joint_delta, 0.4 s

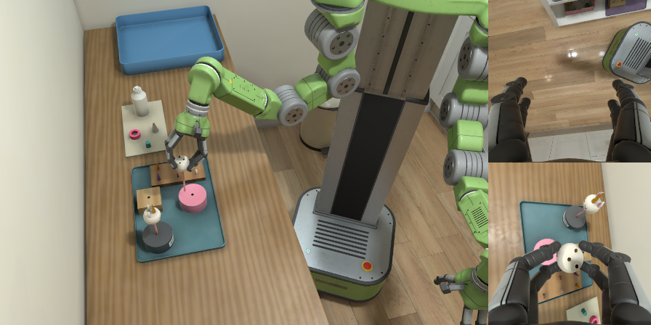R joints 51 -17 72 79 149 134 150, 432 -512 191, 51 -15 -85, 38 -85 38, 26, tips 19 -20 146, 18 22 146, -18 21 147, -18 -21 146. L joints 9 5 54 50 130 138 140, 561 259 41, 3 -5 -100, -94 -34 -1, 126, tips 18 74 147, 18 -74 147, -18 -74 147, -18 74 147. Torso joints 702. Base. Camera 1130 -122 1106, -62 -19 -76, -29 96 0

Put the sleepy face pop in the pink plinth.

R496462514526496514493485t500502499i500497499m500497499r500503499 L500500499501501499501500
